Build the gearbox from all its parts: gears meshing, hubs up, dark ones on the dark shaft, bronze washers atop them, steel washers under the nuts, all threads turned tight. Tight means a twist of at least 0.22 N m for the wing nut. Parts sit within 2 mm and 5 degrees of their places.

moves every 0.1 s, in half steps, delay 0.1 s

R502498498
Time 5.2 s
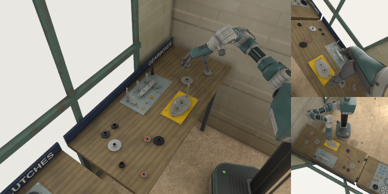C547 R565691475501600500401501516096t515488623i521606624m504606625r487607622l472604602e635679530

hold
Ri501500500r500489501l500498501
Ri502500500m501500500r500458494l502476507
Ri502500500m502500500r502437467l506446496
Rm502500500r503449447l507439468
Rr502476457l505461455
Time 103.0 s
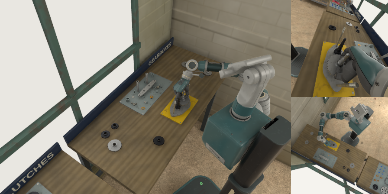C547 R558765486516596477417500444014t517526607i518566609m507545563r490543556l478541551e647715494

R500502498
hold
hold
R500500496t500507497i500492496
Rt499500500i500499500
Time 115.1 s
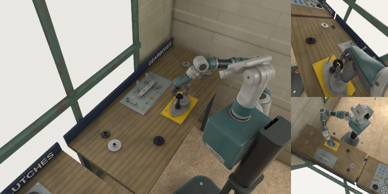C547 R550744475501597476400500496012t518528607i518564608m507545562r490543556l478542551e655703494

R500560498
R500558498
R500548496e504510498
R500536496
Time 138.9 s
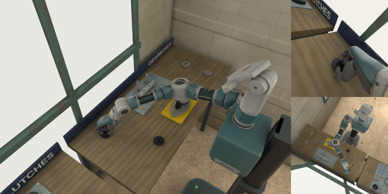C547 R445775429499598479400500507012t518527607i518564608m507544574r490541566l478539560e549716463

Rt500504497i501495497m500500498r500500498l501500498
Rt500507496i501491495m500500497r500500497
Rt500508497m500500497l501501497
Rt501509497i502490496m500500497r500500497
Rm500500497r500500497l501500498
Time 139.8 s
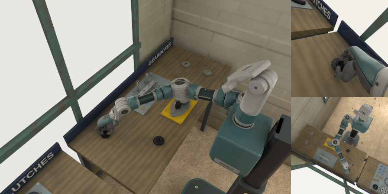C547 R445775429499598479400500507010t518529607i518563608m507544567r490541560l479540555e549716463

R506470499
R525450507m500500497r500501498l500501498
R549436518500498500500e533466556
R572434531
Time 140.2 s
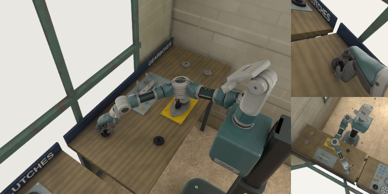C547 R446770430499598479400500506010t518529607i518563608m507544564r490541558l478541552e550714466

R587438538500496500500m500501499r500501499l500501499
R595448539
R599452538500496498500
R600456540e582476562
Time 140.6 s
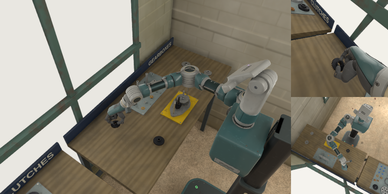C547 R462758437498598479400499505010t518529607i518563608m507545563r490542556l478542551e563708481

R600458540500496498500e588474558
R600462542
R602464540500496498500
R602464542
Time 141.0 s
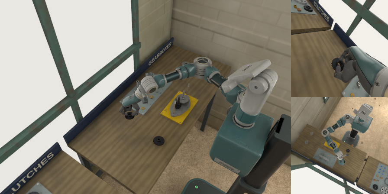C547 R482750445499598479400500503010t518529607i518563608m507545562r490542556l478542551e581703493

R602466542500496500500
R602468542500496500500
R604470541e611482518
R604472541500496498500e614476512
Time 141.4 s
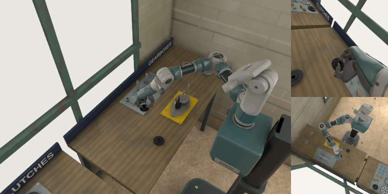C547 R502743454499598479400499501010t518529607i518563608m507545562r490542556l478542551e602701500

R604474541
R604478541498496498500
R604480543
R604486543500496498500
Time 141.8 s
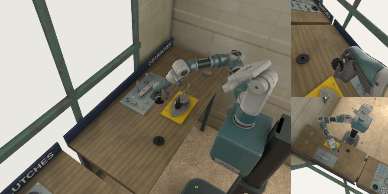C547 R523738463500598479400500499010t518529607i518563608m507545562r490542556l478542551e625697501

R602490544
R593502539500496500500
R579512533
R551520520
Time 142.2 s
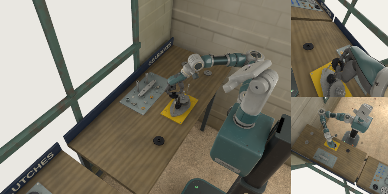C547 R543737472500598479400500497010t518529607i518563608m507545562r490542556l478542551e648695495

R523522507
R506516499
hold
hold
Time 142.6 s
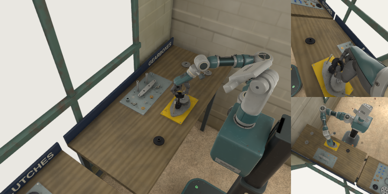C547 R550740475500598479400500496010t518529607i518563608m507545562r490542556l478542551e656695491

Ri501489494r499501499
hold
hold
R500498496
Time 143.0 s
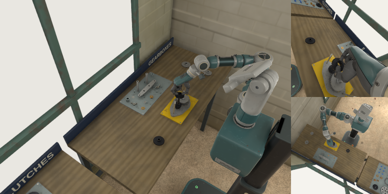C547 R550741475501598479400500496010t518529607i518563608m507545562r490543556l478542551e656695491

hold
hold
R500498496
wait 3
R500508498
R500520498
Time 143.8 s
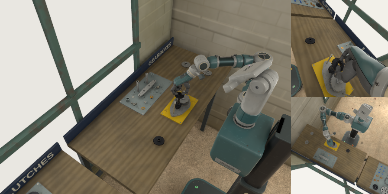C547 R550741474501598479400500496010t518529607i518563608m507545562r490543556l478542551e656695491

R500536498t499507497i502489494
R500544498
R501546496
R501542496
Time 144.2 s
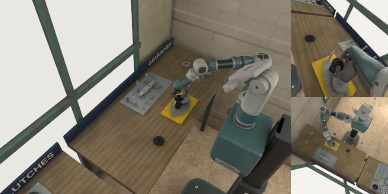C547 R550748475501598478400500496010t518529607i518563608m507545562r490543556l478542551e655695492

R501534496
R500528498
R500522498
R500518498
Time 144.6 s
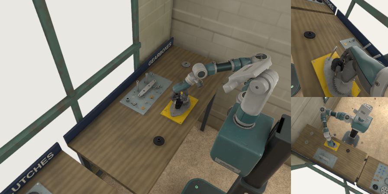C547 R550755474501598478400500496010t518529607i518563608m507545562r490543556l478542551e655696492

R500510498
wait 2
Rt499506497i501492496
Rt500502499i501497499
Rt500499500i500501500
Rt500498500
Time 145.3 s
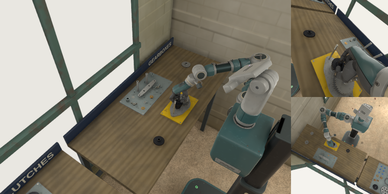C547 R550757475500598478400500497010t518529607i518564608m507545562r490543556l478542551e654697492

Rt500498500i500502500
Rt499497500i499502500
R501500496t499494501i499507499m500499502r500499501l500499501
Rt499494500m500499506r500499502l500500503
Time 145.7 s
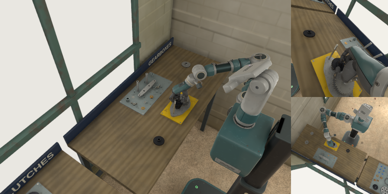C547 R550757475501598478400500497015t518526607i517566608m507545562r490543556l478542551e654697492

Rt499496500r500498506l500499504
Rt499498499i500502500m500500506r500499504l501497504
R500496498m500500506r501497504l501498505
R500484498r500499505l501500503
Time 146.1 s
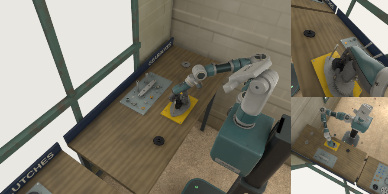C547 R550757474501598478400500496022t517521606i517572607m507544570r490541561l478539555e655697492

R500466498m500500503l500501503
R500442498t500501500r500501503l500500502
R502424502500504500500
R507424523500514500500
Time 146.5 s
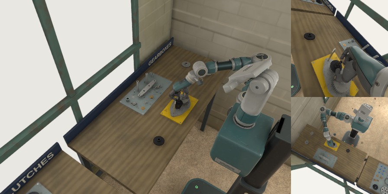C547 R550749475500598479400500497022t516521606i517572607m507544574r490540565l478540559e655696492

R514438551500524500500l501500500
R520462582500532500500
R524482600500536500500
R527500607500538498500
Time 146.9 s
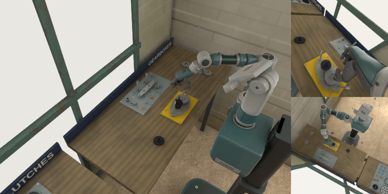C547 R553739487497598479401500514021t516522606i517572607m507544574r490540566l479539559e660694489

R527506607500538498500
R525512608502538500500
R527516605502538500500
R527520605502538500500
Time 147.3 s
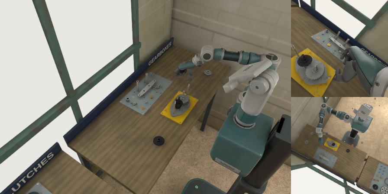C547 R558740509492598480408500539021t516522606i517572607m507544574r490540566l479540559e663693487

R527522605502538500500
R525526604502538500500
R525526604502538500500
R525528604502538500500
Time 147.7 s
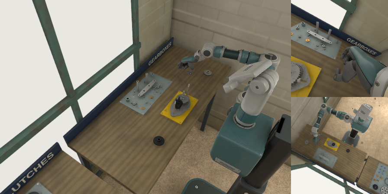C547 R563745531487598483421501562021t516522606i517572607m507544574r490540566l479540559e663693487

R527528603502538500500
R527530601502538500500
R524532600502538500500
R524534600502536500500
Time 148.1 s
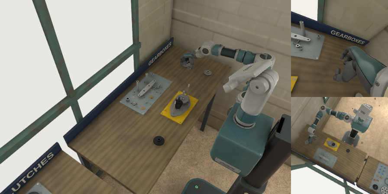C547 R568752552483598487440501580021t516522606i517572607m507544574r490540566l479540559e659695490

R523536600502536500500e453510524
R524538600502538500500e447508525
R522538598502538500500
R521540586502534500500
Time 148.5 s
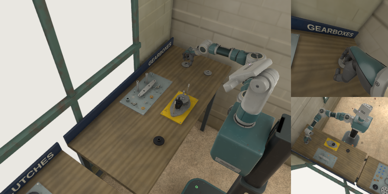C547 R573759573481598491463501593021t516522606i517572607m507544574r490540566l479540559e650697494

R517540570502530500500
R511534543502520500500
R504526520502512500500
R500514502
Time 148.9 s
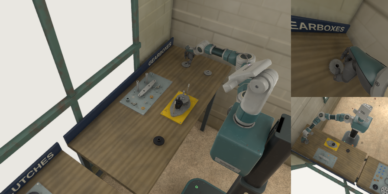C547 R576767586479598495479501598021t516522606i517572607m507544574r490540566l479540559e639701498

R500504496
hold
hold
hold
hold
hold
R500496496
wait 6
R501512496
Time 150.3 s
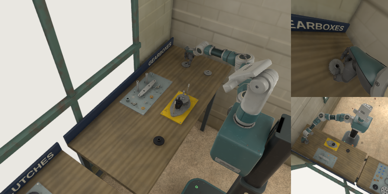C547 R576768587479598496481500598021t516522606i517572607m507544574r490540566l479540559e638702498

R501526496
R501532496
R501526494
R501514494
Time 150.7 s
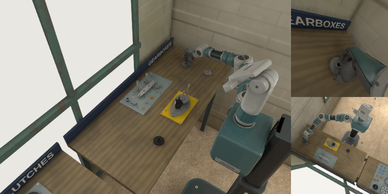C547 R576773587479598496481500598021t516522606i517572607m507544574r490540566l479540559e637703498

hold
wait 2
Rt501505500i500495500
hold
hold
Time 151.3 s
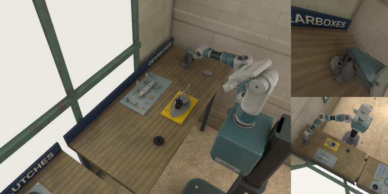C547 R576775587479598496481500598020t517523606i517571607m507544574r490540566l479540559e637704498

Ri500495500
Rt500501500
Rt500501500i500495500
Rt500503500i500501500
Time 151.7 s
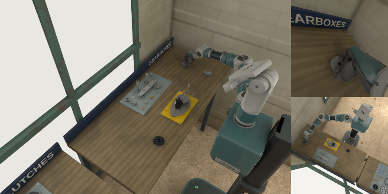C547 R576775587479598496481500598012t517527606i517565608m507544574r490540566l479540559e637704498

Ri500501500
Rt500503499i501496498
Rt501506497i502491496m500500497r500500497l500500497
Rt501509496i502488495
Rm500500497r500500497
Rt501510496i502489495m500500497r500500497l501501498
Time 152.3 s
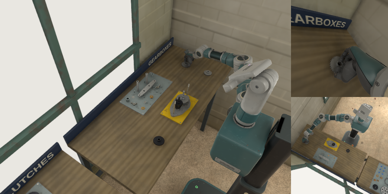C547 R576775587479598496481500598010t518529606i518564607m507544571r490540563l479540557e637704498

Rm500500497l501501498
Rm500500497r500500497l500501498
Rm500500497r500500497l500500498
hold
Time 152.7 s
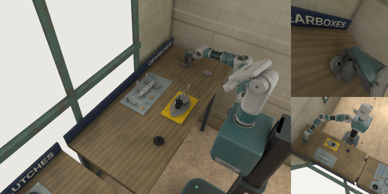C547 R576775587479598496481500598010t518529606i519564608m507544568r490540560l479541555e637704498

Rm500500497r500501497l500501498
R500496496
R500494496
R500486496m500501498r499501499l500500498
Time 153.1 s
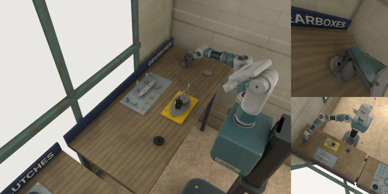C547 R576775587479598496481500598010t518529606i519564608m507544564r490541557l478541552e637704498

R499476494500498500500
R498462482500492500500
R495452462500484500500r500502499
R490442439500474500500
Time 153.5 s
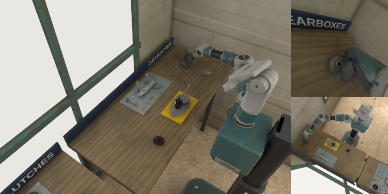C547 R576771586480598495478500598010t518529606i519564608m507545563r490542556l478541551e638703498

R486440419500466500500
R484442405500460500500
R482446402500460502500
R482448402498460500500
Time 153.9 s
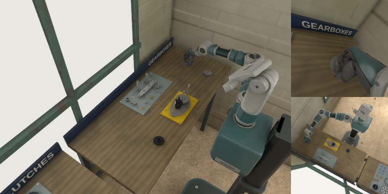C547 R574761572481598492459500591010t518529607i519564608m507545563r490543556l478541550e650698494

R482450402498460500500
R482452402498460500500
R481454400498460500500
R479456398498460500500
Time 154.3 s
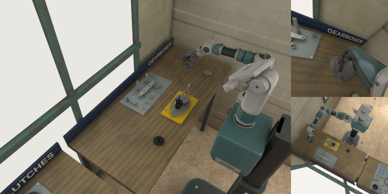C547 R570751553484598487436500577010t518529607i519564608m507545563r490543556l478541550e659694490

R479456398498460500500
R481458398498462502500
R481460396498462500500
R481464396500460500500
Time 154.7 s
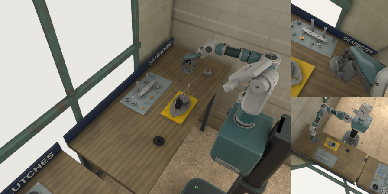C547 R566743533488598483418500557010t518529607i519564608m507545563r490543556l478541550e664692486

R479466396500460500500
R479470396498460500500
R479474394498460500500
R478480392498460500500
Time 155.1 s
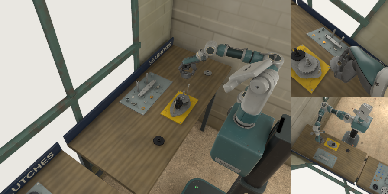C547 R563737512494598481406500533010t518529607i519564608m507545563r490543556l478541550e666691485

R481490394498462500500
R482508405498464500500
R486524423500470500500
R492532453500478500500
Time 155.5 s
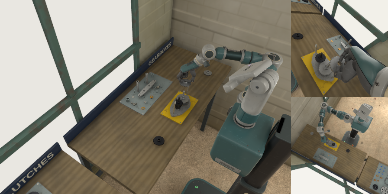C547 R559735492499598479400500507010t518529607i519564608m507545563r490543556l478541550e664692486

R497528478500488500500
R499516494
hold
hold
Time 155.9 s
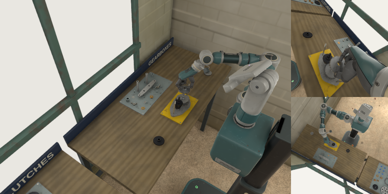C547 R558741486501598479400500496010t518529607i519563608m507545563r490543556l478541550e663693487

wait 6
R500500498
hold
hold
hold
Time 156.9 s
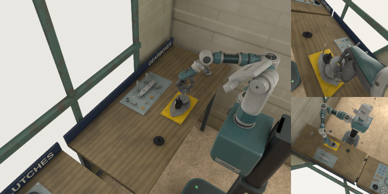C547 R558741486501598479400500497010t518529607i519563608m507545563r490543556l478541550e663693487

R500506498500496500500
R500518500500494500500
R500534500
R500542498
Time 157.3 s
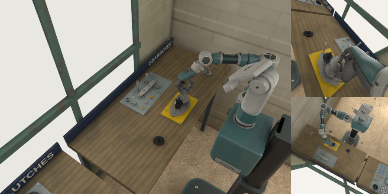C547 R558743487502598479400500494010t518529607i519563608m507545563r490543556l478541550e662693488

R501544496
R501540496
R500532498
R500528498
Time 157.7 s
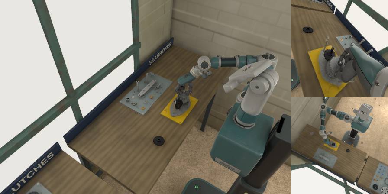C547 R558752487502598479400500494010t518529607i519564608m507545563r490543556l478541550e661694488

R500522498
R500516498
R500508498
hold
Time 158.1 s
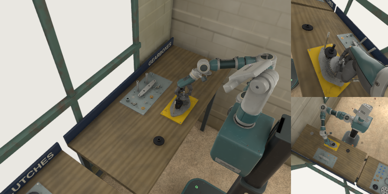C547 R558757487502598479400500494010t519529607i519563608m507545563r490543556l478541550e661694489

hold
R500500498t500505498i501494498
Rt500500499i500499500
Rt500499500i500501500
R500500496t500498500i500502500
Rt500497500i500503500
Rt499497500
Rt498494500i499505500m500499504r500498504l501498502
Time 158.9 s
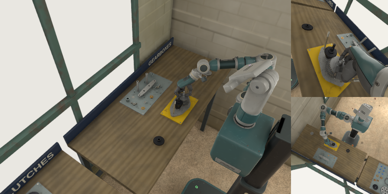C547 R558757487501598479400500494013t519527607i519565608m507545563r490543556l478541550e661694489

Rt498497500m500499506l501498505
Ri499503500m500500506r500498507l500499504
Rm499500506r500500504l500499506
R502490498m499500505r500500504
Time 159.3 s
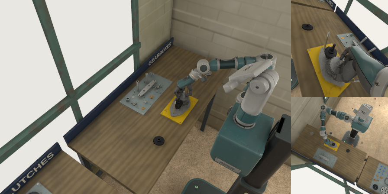C547 R558757487502598479400500494020t517522607i518570608m507544567r490541559l479539554e661694489

R502476498m500499504r500500502l501500504
R500452496i499500500m500500503r500500502
R499426494
R492418483m500500501r500499501
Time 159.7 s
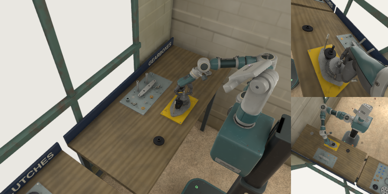C547 R558754487502598479400500494019t517523607i517570608m506544573r490541564l479539559e661694488

R479426460502500500500r500499501
R464450434
R453474411502502500500r500500501
R445496400502502500500
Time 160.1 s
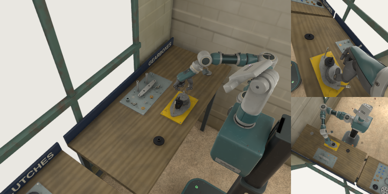C547 R554739480502598480400500494019t517523607i517570608m506544574r490540565l479539559e659694490

R445510396502502502500
R445520398502500502500e421520530
R447528400502502502500
R445532402
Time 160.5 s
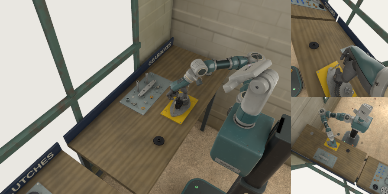C547 R544740461501598481400500495019t517523607i517570608m506544574r490540566l479539559e646698496

R447538402502502500500
R450542403
R450546405504502500500
R452552407
